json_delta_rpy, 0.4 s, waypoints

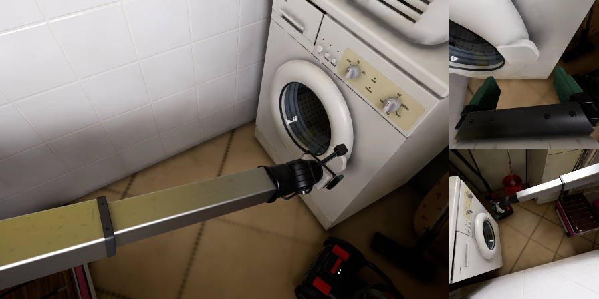R 1243 -103 496, 79 10 -60, 12 -99 -1, 94. Camera 752 -341 1244, 29 49 -82, 87 -50 1

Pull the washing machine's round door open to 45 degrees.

{"arm": {"position": {"x": 56.1, "y": 9.8, "z": -35.1}, "rotation": {"roll": 0.0, "pitch": 0.0, "yaw": -0.5}}}
